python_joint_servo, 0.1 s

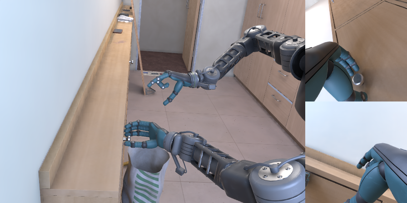R joints 68 93 -96 134 -42 -34 132, 507 -292 987, 69 30 -65, 69 -1 72, 54, tips 15 -1 124, 15 94 126, 6 43 74, -10 40 66. L joints 67 17 -102 91 -35 -42 25, 612 -111 896, 99 -1 -11, 1 100 -1, 47, tips 15 -14 123, 21 -77 125, 4 -74 125, -12 -74 122. Torso joints 303. Base. Camera 629 734 1398, -9 -91 -40, -99 6 9
right.servo_j([1.196, 1.619, -1.684, 2.346, -0.730, -0.601, 2.299])
right.gripper.move(0.054)
right.move_thumb(0.015, -0.001, 0.124)
right.move_index(0.015, 0.094, 0.126)
right.move_middle(0.006, 0.043, 0.074)
right.move_ring(-0.010, 0.040, 0.066)
left.servo_j([1.173, 0.304, -1.776, 1.584, -0.616, -0.740, 0.437])
left.gripper.move(0.047)
left.move_thumb(0.015, -0.014, 0.123)
left.move_index(0.021, -0.077, 0.125)
left.move_middle(0.004, -0.074, 0.125)
left.move_ring(-0.012, -0.074, 0.122)
torso.move(0.303)
base.move(0.000, 0.000, 0.000)

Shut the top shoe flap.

right.servo_j([1.195, 1.619, -1.684, 2.347, -0.730, -0.602, 2.299])
right.move_thumb(0.015, -0.001, 0.125)
right.move_index(0.014, 0.095, 0.125)
left.servo_j([1.172, 0.310, -1.778, 1.605, -0.610, -0.754, 0.426])
left.gripper.move(0.045)
left.move_thumb(0.015, -0.016, 0.124)
left.move_middle(0.004, -0.076, 0.125)
left.move_ring(-0.012, -0.076, 0.122)
